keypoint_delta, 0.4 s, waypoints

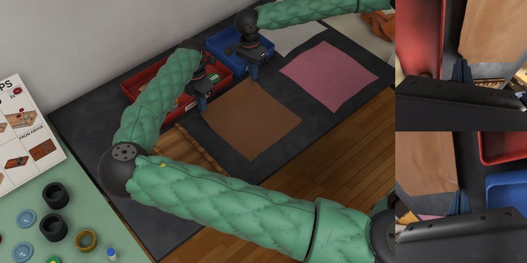R 198 1051 1013, 17 96 -22, -60 28 75, 2. L 15 1049 867, 17 96 -22, 60 -28 -75, 2. Base. Camera 1091, 0 81 59, 100 0 0

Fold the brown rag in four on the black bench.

R499501501497501504502499497 L499502501496501503502498496 B500500500
